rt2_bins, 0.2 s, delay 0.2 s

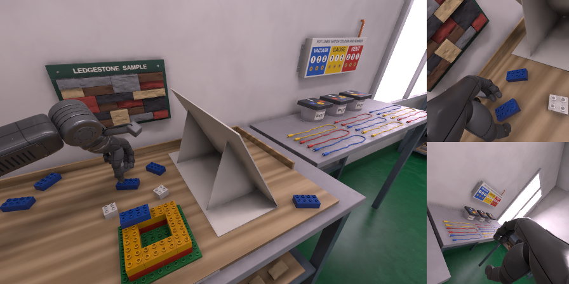R 447 -369 359, 49 -18 -85, 80 -30 52, 50, tips 15 14 124, 24 79 125, 7 79 125, -10 40 66, -22 39 59. L 605 284 88, -1 -1 -100, -99 -13 2, 50, tips 15 -14 125, 24 -79 125, 6 -80 125, -10 -40 66, -21 -39 59. Base. Camera 176 4 426, 88 4 -48, 4 -100 -1

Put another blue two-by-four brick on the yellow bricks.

0 128 128 128 128 128 128 122 128 128 128 128 128 128 128 128 128 128 128 128 128 128 128 129 128 128 128 127 127 122 128 128 128 128 128 128 128 128 128 128 128 128 128 128 128 128 128 128
